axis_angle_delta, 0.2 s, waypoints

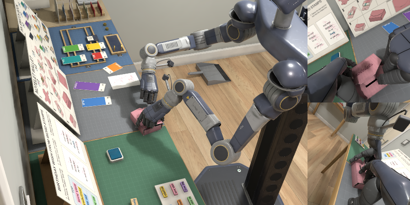R 467 -142 837, 13 27 -95, 0 96 27, 49, tips 15 3 124, 15 91 126, 6 43 75, -10 40 66, -21 39 60. L 485 -39 828, 4 -16 -99, -97 -24 0, 72, tips 16 12 123, 16 -106 123, 7 -43 74, -10 -40 66, -22 -39 59. Base. Camera 744 1200 2055, -16 -73 -66, -98 17 5

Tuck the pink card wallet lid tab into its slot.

right position: 0.2 0.0 -0.1; rotation: -0.85 -0.05 -0.52 0.2; gripper: 4.9; thumb: 0.1 0.0 0.0; index: 0.0 -0.2 0.0; middle: 0.0 0.0 0.0; ring: 0.0 0.0 -0.1; little: 0.1 -0.1 0.0
left position: 0.1 0.0 -0.5; rotation: 0.93 0.34 -0.09 0.4; gripper: 7.2; thumb: 0.0 0.0 0.0; index: 0.0 0.0 0.0; middle: 0.0 0.0 0.1; ring: 0.0 0.0 0.0; little: 0.0 0.0 0.0
base: 0.1 0.0 0.0
